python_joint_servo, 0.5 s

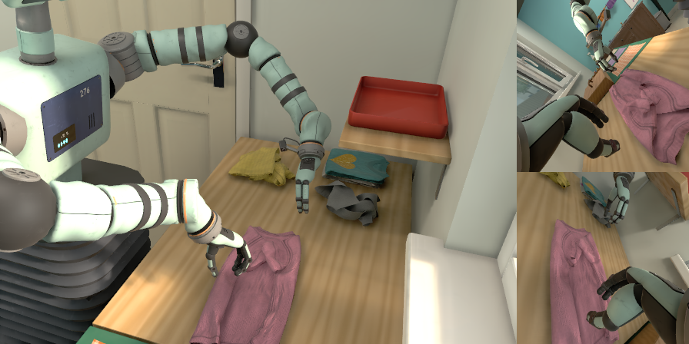R joints 94 56 -100 114 69 -52 69, 481 -96 106, -4 -12 -99, 77 63 -11, 30, tips 12 18 104, 18 61 105, 4 61 105. L joints 101 51 -127 73 6 48 48, 582 158 117, 13 -24 -96, -8 96 -25, 32, tips 12 -17 105, 17 -61 105, 3 -61 105. Torso joints 228. Base. Camera 719 -689 723, -24 82 -52, 95 30 2
right.servo_j([1.645, 0.973, -1.745, 1.988, 1.200, -0.904, 1.204])
right.gripper.move(0.030)
right.move_thumb(0.012, 0.018, 0.104)
right.move_index(0.018, 0.061, 0.105)
right.move_middle(0.004, 0.061, 0.105)
left.servo_j([1.769, 0.896, -2.218, 1.266, 0.106, 0.838, 0.845])
left.gripper.move(0.032)
left.move_thumb(0.012, -0.017, 0.105)
left.move_index(0.017, -0.061, 0.105)
left.move_middle(0.003, -0.061, 0.105)
torso.move(0.228)
base.move(0.000, 0.000, 0.000)

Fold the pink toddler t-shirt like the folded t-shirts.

right.servo_j([1.709, 0.889, -1.724, 2.023, 1.233, -0.864, 0.988])
right.gripper.move(0.031)
right.move_index(0.018, 0.062, 0.105)
right.move_middle(0.004, 0.062, 0.105)
left.servo_j([1.754, 0.916, -2.210, 1.270, 0.101, 0.848, 0.823])
left.move_middle(0.003, -0.062, 0.105)
